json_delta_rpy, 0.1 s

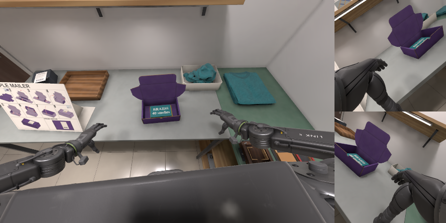R 356 -286 142, 22 22 -95, 95 17 26, 81, tips 13 -15 100, 18 93 101, 4 94 103, -11 95 100, -24 92 83. L 334 290 130, 17 -20 -96, -96 17 -21, 81, tips 12 22 97, 17 -101 97, 3 -102 98, -11 -103 95, -24 -98 78. Base. Head -6 57. Camera 120 -12 662, 54 -5 -84, -10 -100 0

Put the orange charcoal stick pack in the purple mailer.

{"right": {"position": {"x": -0.1, "y": 0.9, "z": 0.3}}, "left": {"position": {"x": -0.1, "y": 0.8, "z": -0.2}}, "base": {"forward": 3.0, "left": 11.4, "turn_left": 0.0}}
